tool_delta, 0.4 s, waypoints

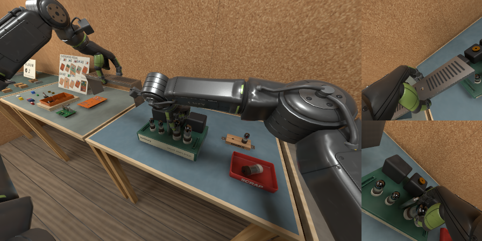R -15 313 389, 8 100 -2, 41 -2 91, 23, tips 16 25 124, 24 64 125, 6 62 125, -10 43 56, -22 42 51. L -289 161 511, 0 100 0, -41 0 -91, 51, tips 15 -13 124, 24 -79 126, 6 -80 125, -10 -43 55, -22 -42 51. Camera 445, 0 60 80, 100 0 0

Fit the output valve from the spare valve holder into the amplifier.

R501500511500500500485t502530489i498486495m499484493r500500501l500500500 L500500499500500500485t501487498i499507499m500506499r500501500l500500500
